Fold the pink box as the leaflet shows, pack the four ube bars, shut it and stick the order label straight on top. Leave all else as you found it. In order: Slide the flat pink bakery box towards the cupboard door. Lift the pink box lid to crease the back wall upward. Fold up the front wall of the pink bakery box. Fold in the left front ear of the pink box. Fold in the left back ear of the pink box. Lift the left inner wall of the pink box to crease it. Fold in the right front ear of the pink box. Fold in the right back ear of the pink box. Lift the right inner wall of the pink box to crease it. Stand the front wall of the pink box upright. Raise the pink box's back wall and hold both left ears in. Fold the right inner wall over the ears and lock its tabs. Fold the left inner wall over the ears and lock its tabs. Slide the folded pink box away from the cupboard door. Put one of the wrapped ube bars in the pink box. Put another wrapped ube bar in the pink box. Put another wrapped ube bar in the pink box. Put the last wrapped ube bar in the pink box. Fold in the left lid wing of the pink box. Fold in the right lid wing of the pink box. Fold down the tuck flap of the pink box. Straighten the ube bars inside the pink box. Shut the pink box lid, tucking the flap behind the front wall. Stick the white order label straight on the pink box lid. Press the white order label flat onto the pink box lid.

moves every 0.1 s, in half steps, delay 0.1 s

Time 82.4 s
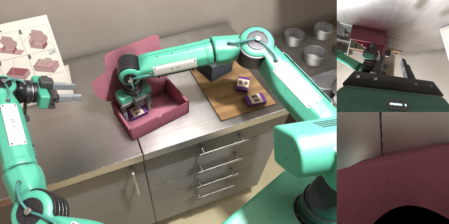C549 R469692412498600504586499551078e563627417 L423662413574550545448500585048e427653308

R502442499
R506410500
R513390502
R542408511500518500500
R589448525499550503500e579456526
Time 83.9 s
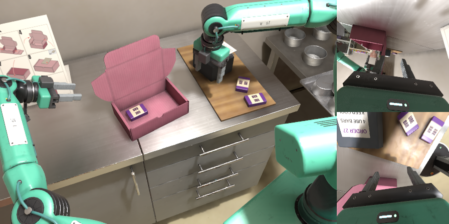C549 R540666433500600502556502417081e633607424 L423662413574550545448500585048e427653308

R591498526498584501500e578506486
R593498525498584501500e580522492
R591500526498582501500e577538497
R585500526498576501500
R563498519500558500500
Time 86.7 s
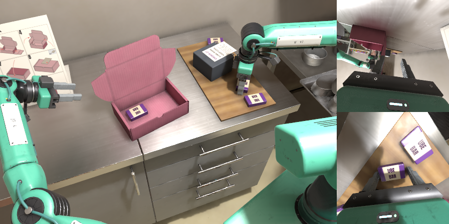C549 R567691442499600499469499405081e659628427 L423662413573550545448500585048e427653308

R501498497500500500497
hold
R499498498500500500497
hold
R501498497502500499497
R501498497
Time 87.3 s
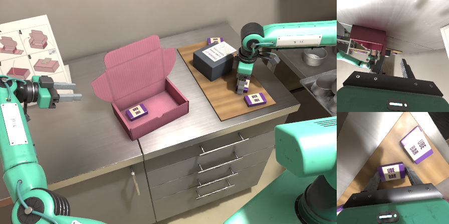C549 R567691442500600499469499405072e659628427 L423662413573550545448500585048e427653308

R501498497500500500497
hold
R501498497500500500497
hold
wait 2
R499464498
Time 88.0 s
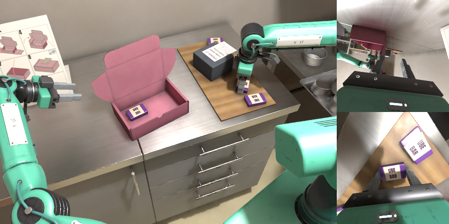C549 R567690442500600500469500405069e659628427 L423662413573550545448500585048e427653308

R499426498
R499400498
R499398496500496500500
R481418487500480500500e473464496
R459448480500462500500e454466503
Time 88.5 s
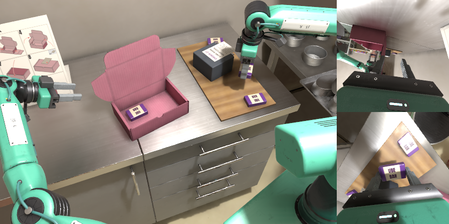C549 R565668441499600500475500403069e657620424 L423662413573551545448500585048e427653308

R440476472499442498500e441474512
R429494465500428500500e430484518
R424502463500424500500e426490519
R423502461500422500500e421492516
R421502461500422500500e420496514
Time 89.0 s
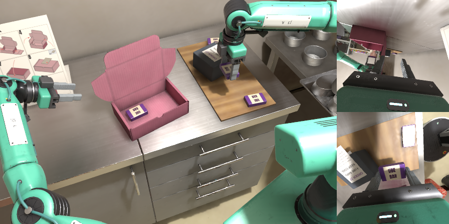C549 R546666432501600500540499408069e639615428 L423662413573551545448500585048e427653308

R421502461500424500500e418500513
R419502460500424500500e413500511
R414502458499428503500e409500506
R398502450499428503500e392502501
R386502446500426500500e375506494
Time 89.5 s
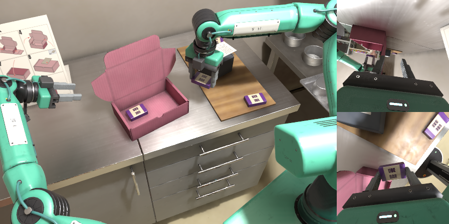C549 R521667421500600499590500457069e614615430 L423662413573551545448500585048e427653308

R379504442500424500500e368510486
R378504440500426500500e370516477
R378502440501424502500e368520467
R381506443501426502500e372524459
R397518451501434502500e387530460
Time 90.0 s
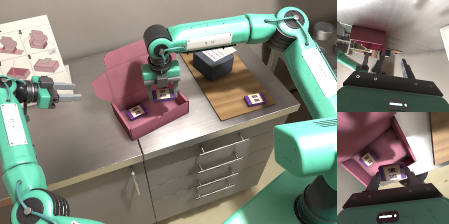C549 R488668405501600500596499527069e579618422 L423662413574550545448500585048e427653308

R416534459501446502500e410532465
R452562478501468502500
R488580496
R503576503
R505560502
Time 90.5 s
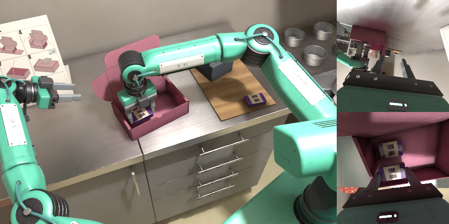C549 R475685400501600500586500551069e566628420 L423662413574550545448500585048e427653308

R504544499
R503530501
R503516501
hold
hold
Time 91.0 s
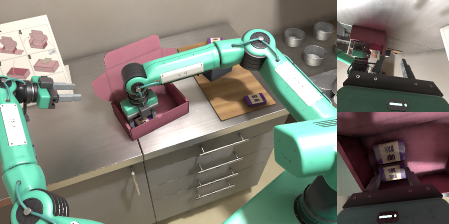C549 R475693399500600500586500551069e566632421 L423662412574550545448500585048e427653308

R504500501502500499509
hold
hold
R502496499500500500500
hold
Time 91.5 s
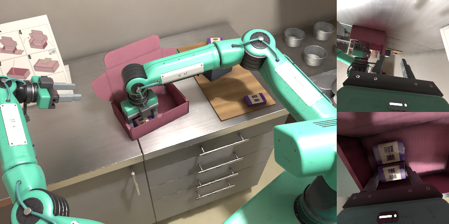C549 R475693400500600500586499551078e566632421 L423662413574550545448500585048e427653308

hold
R504478499
R504444499
R504414499
R506396500
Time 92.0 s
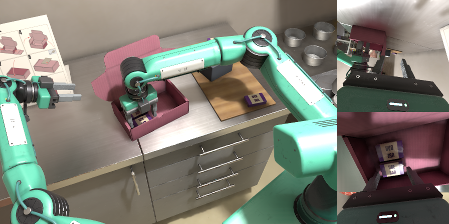C549 R476682400500600500586499551078e567627420 L423662413574550545448500585048e427653308

R536406507500502500500e529456499
R586442517500506500500e575466527
R624472528498510501500e609480547
R639488531498510501500
R639494531499510498503
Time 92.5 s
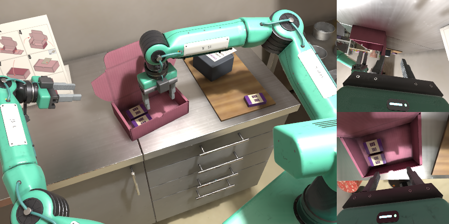C549 R499668405500600500589500546078e589619427 L423662413574550545448500585048e427653308

R639494529499510498500
R639494529499510498500e633508524
R641496530499510498500e636510515
R641498530499512498500e638520508
R641498528497514499500e637530500
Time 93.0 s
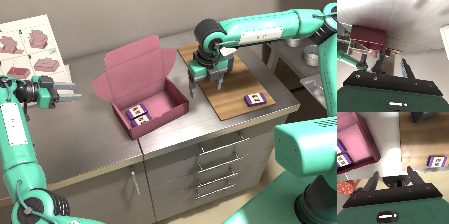C549 R540667414500600500594500535081e627621433 L423662413574550545448500585048e427653308

R643498529497516499500e638538491
R641500530499516498500e635540479
R627500526499516498500e620542474
R609500522499514498500e600540472
R573500515501508497500
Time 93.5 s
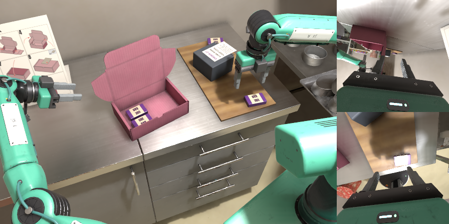C549 R571667421500600500597500523081e662632427 L423662413573550545448500585048e428653308

R534500505502504499500
hold
R499498498499500498500
hold
hold
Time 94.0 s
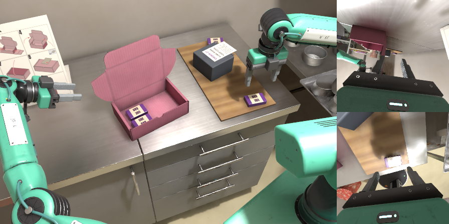C549 R575667422501600500598499522081e665633425 L423662413574550545448500585048e428653308

R502526499
R503554501
R504568501
R504568501
R504558499
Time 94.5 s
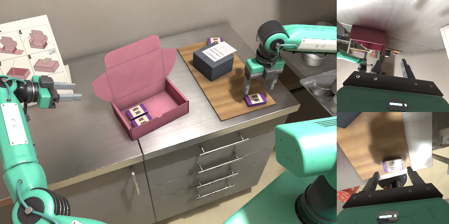C549 R576682422501600500598499522081e667639426 L423662413573551545448500585048e428653308

R503548497e504512501
R501540497
R499534498
R500520500
R502506499
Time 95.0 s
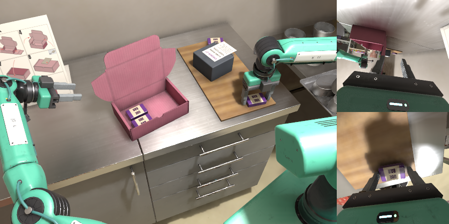C549 R576691422501600500598499522081e668643426 L423662413573551545448500585048e427653308

R501498497
hold
hold
hold
R499498498500502500497
hold
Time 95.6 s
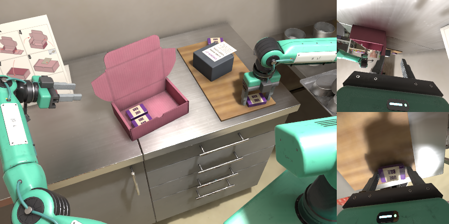C549 R576691422501600500598500521079e668643426 L423662413573550545448500585048e427653308

R501498497500500500497
hold
R502498499500500500497
hold
R499498498500500500497
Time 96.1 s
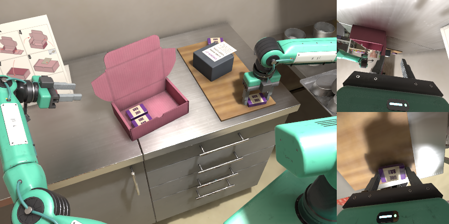C549 R576691422501600499598500521073e669643426 L423662413573550545448500585048e427653308

hold
R501498497500500500497
hold
hold
hold
R499462498
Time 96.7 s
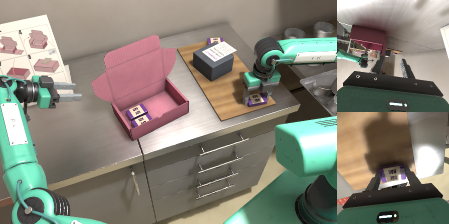C549 R576691422501600499598500521069e668643426 L423662413573550545448500585048e427653308

R499422498
R499398498e489462498
R490396497500498500500e479456501
R451420498503494501500e442450516
R404456499503488501500e402450529
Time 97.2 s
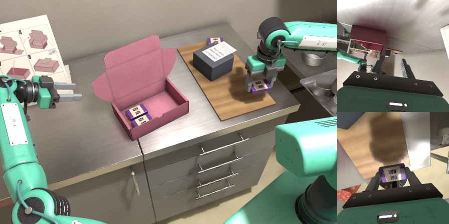C549 R574669422500600500598500522069e662633427 L423662413573551545448500585048e427653308

R375484498502484499500e376454534
R362498498504482501500e364462529
R360504497505482502500e364472521
R361506497503484503500e363480513
R360506497503484501500e360486505
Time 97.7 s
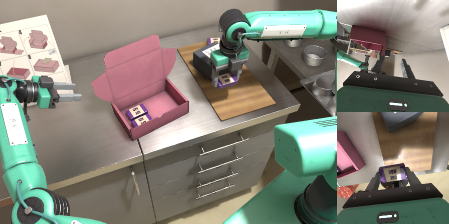C549 R539666422500600502593500537069e626623433 L423662413573551545448500585048e427653308

R360506499503486501500e359492495
R361506501503488503500e363500488
R363508500503488503500e368506479
R374518501503490503500e375514475
R393534503503492503500e394524475
